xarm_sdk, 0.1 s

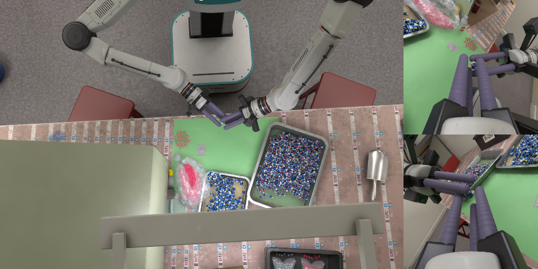R 610 -13 887, 67 72 -19, 74 -66 12, 30. L 628 -2 901, 22 -82 -53, -58 -55 60, 20. Camera 903 -105 2159, -18 1 -98, 5 100 0
right.set_servo_cartesian([610.0, -12.6, 886.6, 148.2, -77.3, 79.7])
right.set_gripper_position(220)
left.set_servo_cartesian([627.7, -1.5, 901.3, 131.8, -36.7, -13.0])
left.set_gripper_position(150)

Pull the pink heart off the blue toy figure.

right.set_servo_cartesian([612.0, -11.1, 885.7, 148.0, -77.3, 79.9])
left.set_servo_cartesian([627.6, -1.4, 901.5, 131.8, -36.7, -13.0])
left.set_gripper_position(128)
